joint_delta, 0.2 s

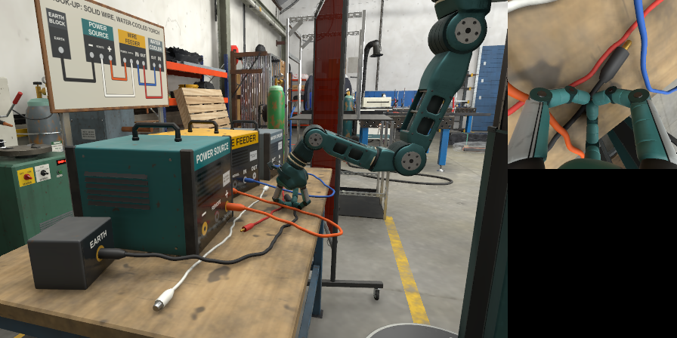R joints -12 11 100 -5 -76 157, 493 26 3, 1 -34 -94, -88 -45 16, 4, tips 0 -13 137, 8 5 137, -8 5 137. Torso joints 665. Base. Camera 352 1006 344, 26 -94 -22, -96 -27 -1

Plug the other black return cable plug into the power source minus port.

R486490508507492483496t500509494i491495492m509495492 B500500500
